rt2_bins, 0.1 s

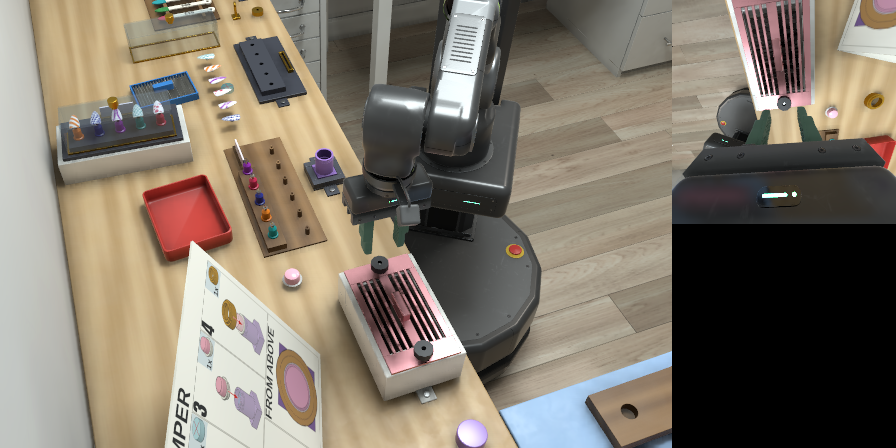R 553 -66 137, 0 -1 -100, 52 -85 0, 38. Camera 1238 26 932, -65 -15 -74, -24 97 1

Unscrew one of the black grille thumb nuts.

0 128 128 125 128 126 123 168
